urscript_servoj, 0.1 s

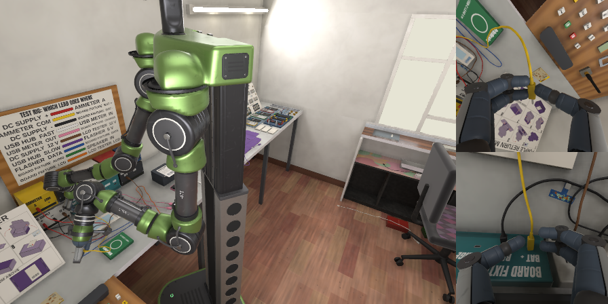R joints 16 20 60 -36 -98 -55, 518 -416 852, 6 -6 -100, 74 67 0, 20, tips 0 -19 129, 12 18 131, -12 18 130. L joints -37 -4 116 -42 -110 -74, 430 51 1012, 27 -13 -95, 22 97 -7, 6, tips 0 12 128, 12 -12 130, -12 -11 130. Torso joints 772. Base. Camera 193 762 1757, -35 -79 -50, -92 39 2
servoj([0.2723, 0.3470, 1.0444, -0.6236, -1.7148, -0.9667]) # right
rq_move(216) # right
set_thumb([0.000, -0.019, 0.129]) # right
set_index([0.012, 0.018, 0.131]) # right
set_middle([-0.012, 0.018, 0.130]) # right
servoj([-0.6529, -0.0698, 2.0253, -0.7263, -1.9114, -1.2861]) # left
rq_move(243) # left
set_thumb([0.000, 0.012, 0.128]) # left
set_index([0.012, -0.012, 0.130]) # left
set_middle([-0.012, -0.011, 0.130]) # left
set_torso([0.772])
set_base([0.000, 0.000, 0.0000])

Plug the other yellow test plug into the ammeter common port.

servoj([0.2256, 0.2133, 1.3245, -0.6352, -1.8470, -1.0518]) # right
servoj([-0.6532, -0.0703, 2.0264, -0.7265, -1.9117, -1.2862]) # left
rq_move(255) # left
set_thumb([0.000, 0.008, 0.126]) # left
set_index([0.012, -0.008, 0.128]) # left
set_middle([-0.012, -0.007, 0.128]) # left
set_base([0.000, 0.000, 0.0002])
